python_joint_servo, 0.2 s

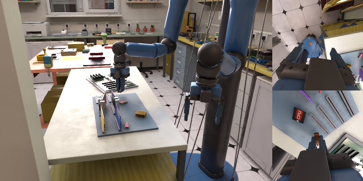R joints -7 5 94 1 -99 -41, 464 -168 53, 0 1 -100, 74 -68 -1, 14. L joints 29 -6 118 0 -111 25, 354 365 114, 1 1 -100, 81 -59 1, 94. Torso joints 805. Base. Camera 827 879 477, -37 -85 -37, -92 40 0
right.servo_j([-0.119, 0.085, 1.648, 0.009, -1.734, -0.709])
right.gripper.move(0.014)
left.servo_j([0.499, -0.103, 2.052, 0.000, -1.933, 0.442])
left.gripper.move(0.094)
torso.move(0.805)
base.move(0.000, 0.000, 0.000)

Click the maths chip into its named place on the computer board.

right.servo_j([-0.056, 0.067, 1.675, 0.000, -1.742, -0.608])
right.gripper.move(0.000)
